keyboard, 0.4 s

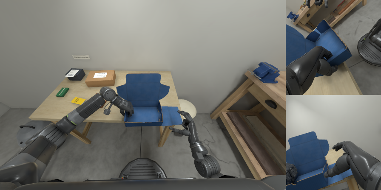R 187 496 253, -65 32 69, 52 -48 71, 90, tips 15 -6 125, 24 99 126, 7 99 125, -10 41 66, -21 39 59. L -113 589 340, -12 99 0, -99 -12 2, 10, tips 16 -34 124, 21 -59 125, 4 -59 124, -13 -58 121, -27 -60 109. Base. Head -1 48. Camera 1481, 0 74 67, 100 0 0

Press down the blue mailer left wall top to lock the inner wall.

L> z16 thumb 0 7 0 index 0 -8 0 middle 0 -8 1 ring 0 -10 0 little 0 -9 0
